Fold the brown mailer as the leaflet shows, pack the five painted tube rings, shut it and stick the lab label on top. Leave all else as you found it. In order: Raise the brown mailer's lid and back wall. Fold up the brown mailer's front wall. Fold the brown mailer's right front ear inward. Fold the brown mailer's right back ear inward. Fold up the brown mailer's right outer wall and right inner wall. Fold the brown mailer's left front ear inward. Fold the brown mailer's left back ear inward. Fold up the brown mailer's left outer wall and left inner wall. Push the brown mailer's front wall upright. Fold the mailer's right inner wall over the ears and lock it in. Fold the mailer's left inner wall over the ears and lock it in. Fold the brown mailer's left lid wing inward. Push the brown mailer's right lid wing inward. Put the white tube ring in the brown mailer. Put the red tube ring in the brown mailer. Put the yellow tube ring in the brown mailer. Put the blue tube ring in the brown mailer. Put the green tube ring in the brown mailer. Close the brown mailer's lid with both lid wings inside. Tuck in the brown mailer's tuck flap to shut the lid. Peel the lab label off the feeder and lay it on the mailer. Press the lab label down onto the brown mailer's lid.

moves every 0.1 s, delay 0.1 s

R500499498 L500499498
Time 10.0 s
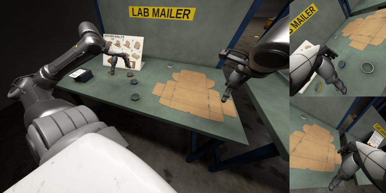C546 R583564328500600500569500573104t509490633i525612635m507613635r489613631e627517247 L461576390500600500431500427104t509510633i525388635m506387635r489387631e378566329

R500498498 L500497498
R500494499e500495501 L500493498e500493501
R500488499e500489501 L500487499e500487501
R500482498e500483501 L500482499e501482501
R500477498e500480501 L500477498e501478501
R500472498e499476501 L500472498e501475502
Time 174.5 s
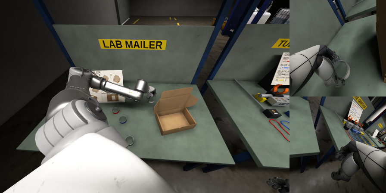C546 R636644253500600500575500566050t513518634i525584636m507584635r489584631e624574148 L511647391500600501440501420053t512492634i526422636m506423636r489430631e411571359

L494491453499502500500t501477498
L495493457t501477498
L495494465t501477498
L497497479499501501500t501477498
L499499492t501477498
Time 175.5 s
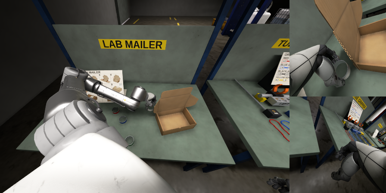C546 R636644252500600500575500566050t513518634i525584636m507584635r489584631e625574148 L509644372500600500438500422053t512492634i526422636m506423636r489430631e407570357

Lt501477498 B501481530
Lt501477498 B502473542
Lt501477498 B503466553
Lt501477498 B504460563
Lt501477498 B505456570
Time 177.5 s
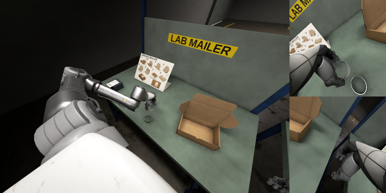C546 R636644253500600500575500566050t513518634i525584636m507584635r489584631e625574148 L509644372500600500438500422053t512492634i525422636m506423636r489430631e407570357

Lt501477498
Lt500477498
Lt500477498
Lt500477498
Lt500477498
Lt500477498
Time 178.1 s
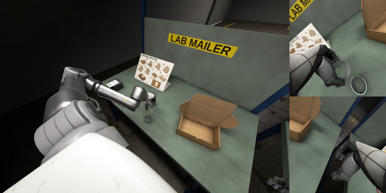C546 R636644253500600500575500566050t513518634i525584636m507584635r489584631e624574148 L509644372500600500438500422053t512492634i525422636m506423635r489430631e407570357

L500499499t500477498
L508499492t500477498
L519500483500499500500t500477498
L531500474500498500500t500477498
L539500468500497500500t500477498
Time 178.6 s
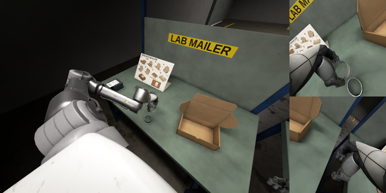C546 R636644253500600500575500566050t513518634i525584636m507584635r489584631e625574148 L516644367500600500439500421053t512492634i525422636m506423635r489430631e414579359

L542500465500497500500t500477498e550543506
L543500464t500477498e554539504
L542500464500498500500t500477498e557537500
L541500464500497500500t500477498e559535496
L542500465500497500500t499477498e561531493
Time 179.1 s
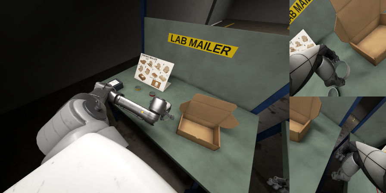C546 R636644253500600500575500566050t513518634i525584636m507584635r489584631e624574148 L538645349500600500443500418053t512492634i525422636m506423635r489430631e440599359

L542500466500498500500t499477498e560527490
L543500468500498500500t499477498e560522488
L543500472501498500500t499477498e559517487
L545501477500498500500t499477498e556511486
L546501483500497500500t499477498e553507485
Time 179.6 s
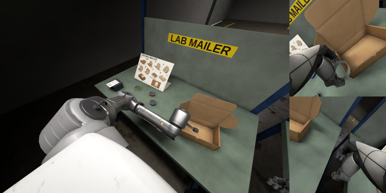C546 R636644253500600500575500566050t513518634i525584636m507584635r489584631e624574148 L559645334500600500446500416053t512492634i525422636m506424635r489430631e465609355

L547501487t499477497e550503485
L547502489500498499500t499477497e548500485
L547502490500498499500t499477497e546497484
L547501490500497499500t499477498e545495482
L547501491t499477498m500507498e544494481
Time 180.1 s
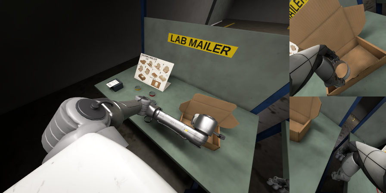C546 R636644253500600500575500566050t513518634i525584636m507584635r489584631e624574148 L587647327499600500451499413053t512492634i525422636m506424635r489430631e496610344

L547502491500498499500t499477498e542492480
L542501492500498499500t499477498e538491480
L536500493500498498500t499477498e532491482
L522500496t498477498
Lt498477498
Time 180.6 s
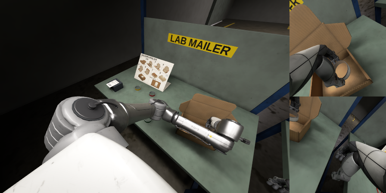C546 R635644253500600500575500566050t513518634i525584636m507584635r489584631e623574149 L607648323499600500454500411053t512492634i525422636m506424635r489430631e513606335

Lt498477498
Lt498477498
Lt498477498i499514496
Lt498477498
Lt498477498
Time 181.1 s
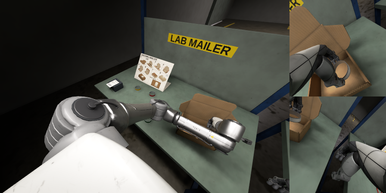C546 R635644253500600500575500566050t513518634i525584636m507584635r489584631e624574148 L607648324500600500454500411053t512492634i525422635m506424635r489430631e513606335

L498499501t498477498
Lt498477498
Lt498477498i498514497
Lt498477498
Lt498477498m501507498
L499503500t498477498
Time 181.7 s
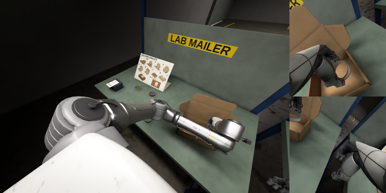C546 R635644253500600500575500566050t513518634i525584636m507584635r489584631e624574148 L607648324500600500454500411053t512492634i525422635m506424635r489430631e513606336

L499514500t498477498
L499526499t498477498
L499532499t498477498
L499533500500499500500t498477498e499508492
L498530500t498477498
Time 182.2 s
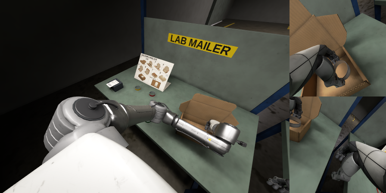C546 R635644253500600500575500566050t513518634i525584636m507584635r489584631e624574149 L607659324500600500454500411053t512492634i525422635m507424636r489430631e512610332

L498525500t498477498
L498518500t498477498
L499511500t498477498
L499504500t498477498
Lt498477498
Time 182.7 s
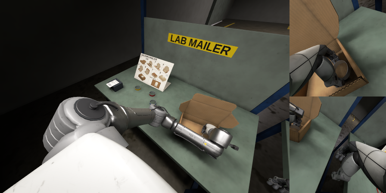C546 R635644253500600500575500566050t513518634i525584636m507584635r489584631e624574149 L607670324499600500454500411053t512492634i525422635m507424636r489430631e511612330

L498499500t498477498
Lt498477498
Lt498486499i499509498m500504499
Lt500498500i500502500m500501500
Lt500501500i500499500m500499500r500499500
hold
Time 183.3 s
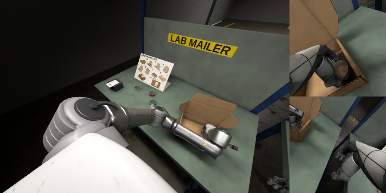C546 R635644253500600500575500566050t513518634i525584636m507584635r489584631e624574149 L607670324500600500454500411056t511494634i526421636m507423636r489430631e511613330

Lt500499500i500499500m500499500r500498500
Lt500501500i500499500m500499500r500498500
Lt499504500i500496500m500496500r500496500
Lt499505500i499489500m500490500r500489500
Lt499505500i499486500m500484500r500483500
Lt499506500i500486500m500484500r500480501
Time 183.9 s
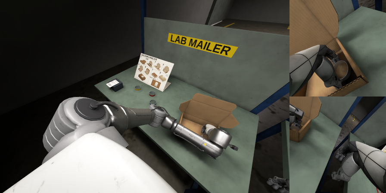C546 R635644253500600500575500566050t513518634i525584636m507584635r489584631e624574149 L607670324500600500454500411069t511498634i525412636m507415636r488421631e511613330

Lt499505500i500490500m500488500r500481500
Lt500502500
Lt500499500m499497499
Lt500498500
Lt500497500
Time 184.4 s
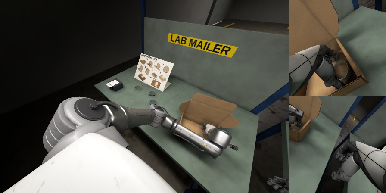C546 R635644253500600500575500566050t513518634i525584636m507584635r489584631e624574149 L607670324500600500454500411086t510502634i525400636m506399635r488399631e511613330

hold
L499494500t500497500
L499481500
L499466500e504489509
L498456500e506485512
L492455501e502486513
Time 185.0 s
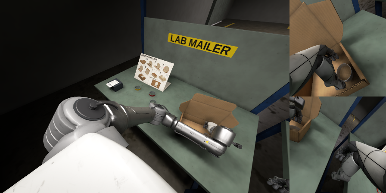C546 R635644253500600500575500566050t513518634i525584636m507584635r489584631e624574149 L607658324500600500455500411083t511499634i525400636m506399635r488399631e512609333

L478463505500501500500e489493517
L463476509500502500500e474501522
L451488512500503501500e462506524
L445495513500503501500e455507523
L443498513500503501500e451506521
